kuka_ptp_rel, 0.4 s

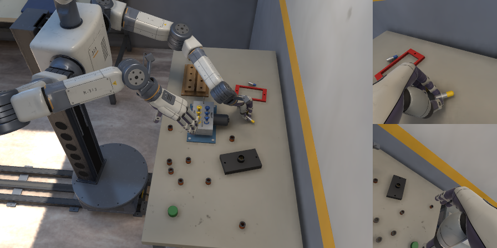R joints -8 122 26 116 102 -60 42, 488 -320 371, 0 0 -100, 100 0 0, 96, tips 15 -12 123, 21 106 124, 4 106 125, -13 107 122, -28 104 102. L joints 75 4 -97 53 39 -74 129, 740 49 24, 32 -20 -93, -51 -86 0, 0, tips 15 -36 124, 16 -56 126, 6 -44 69, -10 -40 61, -21 -40 55. Torso joints 722. Base. Camera 628 -946 1144, -11 63 -77, 99 17 0

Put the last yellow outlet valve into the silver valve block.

R: PTP_REL {A1 -0.10, A2 0.11, A3 0.00, A4 0.08, A5 -0.07, A6 0.12, A7 0.16}
L: PTP_REL {A1 3.22, A2 15.81, A3 -2.11, A4 18.26, A5 1.19, A6 7.13, A7 -7.49}
L: SET_middle({middle_x 0.1, middle_y -0.2, middle_z -3.1})
L: SET_ring({ring_x 0.1, ring_y -0.8, ring_z -3.0})
L: SET_little({little_x -0.4, little_y -1.1, little_z -2.2})
